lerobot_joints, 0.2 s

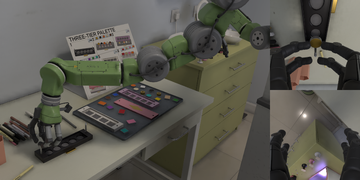R joints 10 -32 82 62 121 147 58, 436 -258 183, 0 0 -100, 60 80 0, 126, tips 18 -74 147, 18 74 147, -18 74 147, -18 -74 147. L joints 58 19 30 41 18 -94 -21, 339 695 52, -4 26 -97, -99 -14 0, 19, tips 18 19 131, 18 -17 131, -18 -13 129, -18 13 129. Torso joints 740. Base. Camera -502 1012 695, 69 -57 -44, -61 -79 6
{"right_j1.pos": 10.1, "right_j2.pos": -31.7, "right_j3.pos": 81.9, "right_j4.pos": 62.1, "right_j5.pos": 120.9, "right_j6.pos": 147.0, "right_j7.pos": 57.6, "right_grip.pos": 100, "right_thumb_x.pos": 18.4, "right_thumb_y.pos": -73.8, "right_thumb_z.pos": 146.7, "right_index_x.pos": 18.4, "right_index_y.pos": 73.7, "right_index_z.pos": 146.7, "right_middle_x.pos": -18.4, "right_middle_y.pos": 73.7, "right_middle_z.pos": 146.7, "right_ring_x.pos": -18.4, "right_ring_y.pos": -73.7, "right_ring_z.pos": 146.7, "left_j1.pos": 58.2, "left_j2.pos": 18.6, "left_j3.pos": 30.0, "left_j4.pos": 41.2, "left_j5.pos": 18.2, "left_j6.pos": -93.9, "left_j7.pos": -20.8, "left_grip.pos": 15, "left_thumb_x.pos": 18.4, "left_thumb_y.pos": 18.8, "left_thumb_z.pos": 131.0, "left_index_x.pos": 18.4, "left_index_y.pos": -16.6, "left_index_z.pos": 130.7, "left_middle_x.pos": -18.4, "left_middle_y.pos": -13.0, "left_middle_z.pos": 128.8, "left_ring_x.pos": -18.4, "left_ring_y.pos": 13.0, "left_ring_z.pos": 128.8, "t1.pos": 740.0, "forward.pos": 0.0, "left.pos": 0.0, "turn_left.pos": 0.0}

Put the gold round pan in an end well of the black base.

{"right_j1.pos": 10.1, "right_j2.pos": -31.7, "right_j3.pos": 81.9, "right_j4.pos": 62.1, "right_j5.pos": 120.9, "right_j6.pos": 147.0, "right_j7.pos": 57.6, "right_grip.pos": 100, "right_thumb_x.pos": 18.4, "right_thumb_y.pos": -73.8, "right_thumb_z.pos": 146.7, "right_index_x.pos": 18.4, "right_index_y.pos": 73.6, "right_index_z.pos": 146.7, "right_middle_x.pos": -18.4, "right_middle_y.pos": 73.6, "right_middle_z.pos": 146.7, "right_ring_x.pos": -18.4, "right_ring_y.pos": -73.6, "right_ring_z.pos": 146.7, "left_j1.pos": 58.2, "left_j2.pos": 18.7, "left_j3.pos": 29.6, "left_j4.pos": 41.2, "left_j5.pos": 18.0, "left_j6.pos": -93.2, "left_j7.pos": -21.0, "left_grip.pos": 4, "left_thumb_x.pos": 18.4, "left_thumb_y.pos": 16.7, "left_thumb_z.pos": 129.7, "left_index_x.pos": 18.4, "left_index_y.pos": -13.2, "left_index_z.pos": 129.1, "left_middle_x.pos": -18.4, "left_middle_y.pos": -13.5, "left_middle_z.pos": 128.9, "left_ring_x.pos": -18.4, "left_ring_y.pos": 13.5, "left_ring_z.pos": 128.9, "t1.pos": 740.0, "forward.pos": 0.0, "left.pos": 0.0, "turn_left.pos": 0.0}
